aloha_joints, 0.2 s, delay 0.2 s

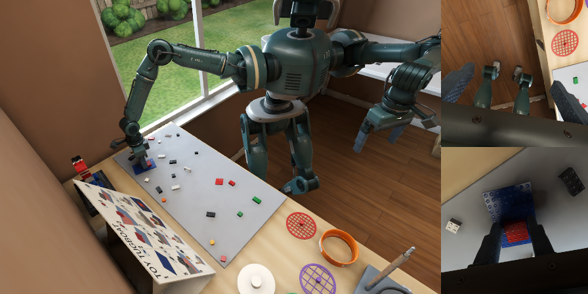R joints 35 115 -106 82 144 -36 11, 44 -694 32, 0 0 -100, -98 -22 0, 37. L joints 109 14 -93 80 -72 95 -114, 475 20 310, 0 0 -100, 0 -100 0, 110. Torso joints 369. Base. Camera 851 -540 797, -71 18 -68, 28 96 -4
[1.909, 0.250, -1.617, 1.402, -1.254, 1.663, -1.982, 1.00, 0.604, 2.010, -1.846, 1.429, 2.507, -0.627, 0.196, 0.33, 0.369, 0.000, 0.000, 0.000]

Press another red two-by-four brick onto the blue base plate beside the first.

[1.909, 0.250, -1.617, 1.402, -1.254, 1.663, -1.982, 1.00, 0.604, 2.033, -1.837, 1.446, 2.503, -0.629, 0.195, 0.33, 0.369, 0.000, 0.000, 0.000]
